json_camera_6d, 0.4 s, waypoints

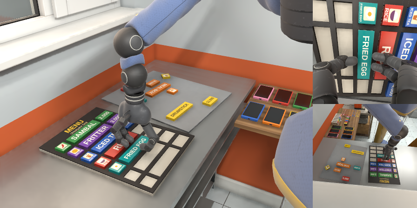R -71 143 1030, -2 87 49, -88 -25 40, 35, tips 0 -30 159, 15 28 161, -15 28 160. Base. Camera 661, 0 -87 -49
{"arm": {"position": [-0.071, 0.143, 1.030], "rotation": [-0.471, 0.423, -0.774, -0.882, -0.247, 0.402], "gripper": 0.035, "thumb": [0.000, -0.030, 0.159], "index": [0.015, 0.028, 0.161], "middle": [-0.015, 0.028, 0.160]}, "base": [0.000, 0.000, 0.000]}

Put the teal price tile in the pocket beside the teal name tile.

{"arm": {"position": [-0.071, 0.101, 1.048], "rotation": [-0.483, 0.421, -0.768, -0.875, -0.248, 0.415], "gripper": 0.038, "thumb": [0.000, -0.031, 0.159], "index": [0.015, 0.029, 0.161], "middle": [-0.015, 0.029, 0.160]}, "base": [0.000, 0.000, 0.000]}
